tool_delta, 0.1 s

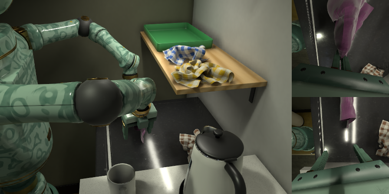R -38 544 715, -10 96 26, 93 -1 37, 80. L -69 579 957, 4 98 -18, 99 -1 12, 5. Base. Camera 679, -1 48 87, 100 1 0

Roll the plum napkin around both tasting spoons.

R500500500 L495482483501500500495 B500500500
